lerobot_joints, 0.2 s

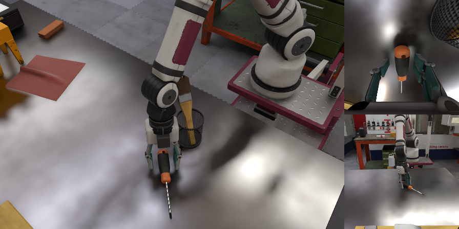R joints 31 36 18 112 -2 28 -59, 815 -112 22, 13 12 -98, -70 72 0, 60. Torso joints 298. Camera 1181 191 764, -53 -40 -75, -60 80 0
{"j1.pos": 31.2, "j2.pos": 35.6, "j3.pos": 17.6, "j4.pos": 112.4, "j5.pos": -2.5, "j6.pos": 28.2, "j7.pos": -59.4, "grip.pos": 50, "t1.pos": 298.2}

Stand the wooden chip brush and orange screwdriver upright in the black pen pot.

{"j1.pos": 31.5, "j2.pos": 35.6, "j3.pos": 17.9, "j4.pos": 112.5, "j5.pos": -2.3, "j6.pos": 28.1, "j7.pos": -59.6, "grip.pos": 50, "t1.pos": 298.2}
